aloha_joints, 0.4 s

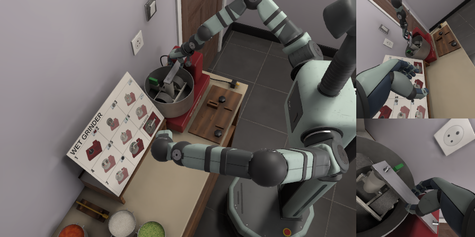R joints 131 34 18 95 31 7 -16, 586 -353 1026, 0 -1 -100, 94 -34 1, 27, tips 12 19 104, 20 58 105, 6 58 105, -8 36 48. L joints 133 26 27 80 0 -53 -81, 563 151 1146, 1 0 -100, -17 98 -1, 45, tips 12 -11 104, 18 -68 106, 3 -68 105, -10 -69 102. Torso joints 822. Base. Camera 450 640 2085, 8 -55 -83, -100 -9 -4
[2.324, 0.451, 0.470, 1.393, -0.001, -0.917, -1.413, 0.56, 0.012, -0.011, 0.104, 0.018, -0.068, 0.106, 0.003, -0.068, 0.105, -0.010, -0.069, 0.102, 2.286, 0.594, 0.307, 1.659, 0.536, 0.119, -0.279, 0.33, 0.012, 0.019, 0.104, 0.020, 0.058, 0.105, 0.006, 0.058, 0.105, -0.008, 0.036, 0.048, 0.822, 0.000, 0.000, 0.000]

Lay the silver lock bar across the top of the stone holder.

[2.324, 0.451, 0.470, 1.392, -0.001, -0.918, -1.413, 0.56, 0.013, -0.011, 0.104, 0.018, -0.068, 0.105, 0.004, -0.068, 0.105, -0.010, -0.069, 0.102, 2.290, 0.593, 0.305, 1.661, 0.539, 0.116, -0.279, 0.36, 0.012, 0.018, 0.104, 0.020, 0.059, 0.105, 0.005, 0.059, 0.105, -0.008, 0.036, 0.048, 0.822, 0.000, 0.000, 0.000]
